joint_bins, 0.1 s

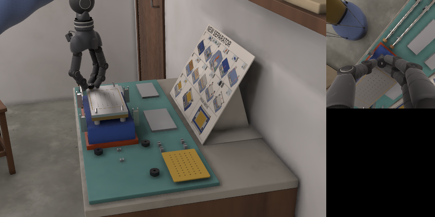R joints 121 11 -99 115 -75 26 155, 573 116 134, 0 0 -100, 77 63 0, 17, tips 0 -21 176, 15 18 178, -15 19 178. Torso joints 525. Base. Camera 577 -1286 650, 15 90 -41, 98 -18 -2

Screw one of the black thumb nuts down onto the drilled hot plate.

128 128 128 128 128 128 128 38 128 128 128 128 128 128 128 128 128 128 128 128 128
